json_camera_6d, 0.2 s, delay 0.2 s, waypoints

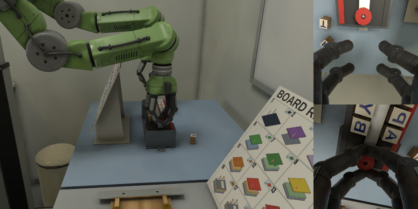R 12 48 836, -2 93 35, 92 -12 38, 0, tips 19 -5 146, 18 6 146, -18 6 146, -18 -5 146. L -24 -91 1092, -3 93 36, -99 3 -14, 33, tips 19 24 146, 18 -25 147, -18 -24 146, -18 24 147. Base. Camera 434, 2 -93 -36
{"right": {"position": [0.012, 0.048, 0.836], "rotation": [-0.399, -0.333, 0.854, 0.917, -0.122, 0.380], "gripper": 0.000, "thumb": [0.019, -0.005, 0.146], "index": [0.018, 0.006, 0.146], "middle": [-0.018, 0.006, 0.146], "ring": [-0.018, -0.005, 0.146]}, "left": {"position": [-0.024, -0.091, 1.092], "rotation": [0.144, 0.356, -0.923, -0.989, 0.028, -0.144], "gripper": 0.033, "thumb": [0.019, 0.024, 0.146], "index": [0.018, -0.025, 0.147], "middle": [-0.018, -0.024, 0.146], "ring": [-0.018, 0.024, 0.147]}, "base": [0.000, 0.000, 0.000]}

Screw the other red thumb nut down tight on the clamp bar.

{"right": {"position": [0.012, 0.048, 0.836], "rotation": [0.205, -0.343, 0.917, 0.979, 0.091, -0.185], "gripper": 0.000, "thumb": [0.019, 0.004, 0.142], "index": [0.018, -0.008, 0.140], "middle": [-0.018, -0.008, 0.140], "ring": [-0.018, 0.007, 0.140]}, "left": {"position": [-0.024, -0.091, 1.092], "rotation": [0.144, 0.357, -0.923, -0.989, 0.028, -0.144], "gripper": 0.033, "thumb": [0.019, 0.024, 0.146], "index": [0.018, -0.026, 0.146], "middle": [-0.018, -0.024, 0.146], "ring": [-0.018, 0.023, 0.146]}, "base": [0.000, 0.000, 0.000]}
